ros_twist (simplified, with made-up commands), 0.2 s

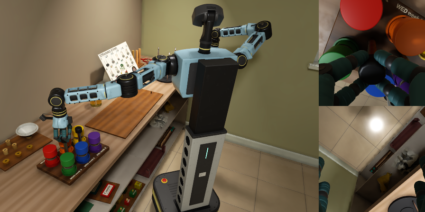R 393 -263 284, 0 0 -100, 0 100 0, 112, tips 19 -66 131, 19 66 131, -19 66 131, -19 -66 131. L -103 756 169, 0 0 -100, 96 -30 0, 6, tips 20 10 130, 19 -12 130, -19 -10 130, -19 10 130. Base. Camera -1105 650 927, 81 -29 -51, -30 -95 6

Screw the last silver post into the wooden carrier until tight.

right_twist: {linear: {x: 0.000, y: 0.000, z: 0.000}, angular: {x: 0.00, y: 0.00, z: 0.00}}
right_gripper: {position: 0.112}
right_thumb: {thumb_x: 0.000, thumb_y: 0.000, thumb_z: 0.000}
right_index: {index_x: 0.000, index_y: 0.000, index_z: 0.000}
right_middle: {middle_x: 0.000, middle_y: 0.000, middle_z: 0.000}
right_ring: {ring_x: 0.000, ring_y: 0.000, ring_z: 0.000}
left_twist: {linear: {x: -0.002, y: -0.002, z: 0.000}, angular: {x: 0.00, y: 0.00, z: -2.06}}
left_gripper: {position: 0.000}
left_thumb: {thumb_x: 0.000, thumb_y: 0.000, thumb_z: 0.000}
left_index: {index_x: 0.003, index_y: 0.004, index_z: -0.006}
left_middle: {middle_x: 0.000, middle_y: 0.000, middle_z: 0.000}
left_ring: {ring_x: 0.000, ring_y: 0.000, ring_z: -0.005}
cmd_vel: {linear: {x: 0.000, y: 0.000}, angular: {z: 0.00}}
